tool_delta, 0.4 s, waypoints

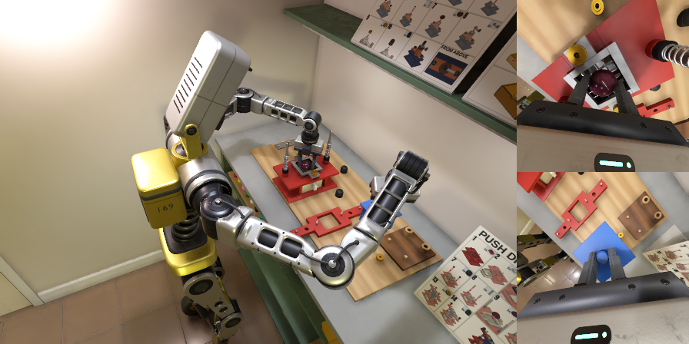R 355 672 617, 3 95 31, 99 1 -11, 21. L 204 862 1028, 1 100 1, 93 0 -38, 47. Base. Camera 987, 0 66 75, 100 0 0

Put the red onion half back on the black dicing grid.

R500500499500500500490 L500500486500500500498 B500500500
